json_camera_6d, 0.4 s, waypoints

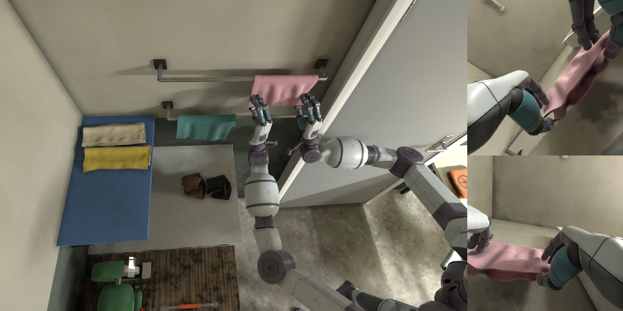R 273 -220 1123, -39 -92 -7, 31 -5 -95, 33, tips 22 30 153, 29 84 154, 6 82 155. L 82 -212 1101, -34 -94 -4, -27 6 96, 33, tips 22 -29 153, 30 -82 154, 6 -82 154. Base. Camera 2227, 8 -48 -87
{"right": {"position": [0.273, -0.220, 1.123], "rotation": [-0.869, 0.390, -0.304, 0.308, -0.054, -0.950], "gripper": 0.033, "thumb": [0.022, 0.030, 0.153], "index": [0.029, 0.084, 0.154], "middle": [0.006, 0.082, 0.155]}, "left": {"position": [0.082, -0.212, 1.101], "rotation": [0.899, -0.342, 0.274, -0.271, 0.057, 0.961], "gripper": 0.033, "thumb": [0.022, -0.029, 0.153], "index": [0.030, -0.082, 0.154], "middle": [0.006, -0.082, 0.154]}, "base": [0.000, 0.000, 0.000]}

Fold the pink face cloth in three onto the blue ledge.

{"right": {"position": [0.272, -0.220, 1.123], "rotation": [-0.869, 0.390, -0.304, 0.308, -0.054, -0.950], "gripper": 0.018, "thumb": [0.022, 0.038, 0.153], "index": [0.030, 0.076, 0.154], "middle": [0.006, 0.074, 0.155]}, "left": {"position": [0.082, -0.212, 1.101], "rotation": [0.899, -0.342, 0.274, -0.271, 0.056, 0.961], "gripper": 0.019, "thumb": [0.022, -0.036, 0.153], "index": [0.030, -0.076, 0.154], "middle": [0.006, -0.074, 0.154]}, "base": [0.001, 0.000, 0.000]}
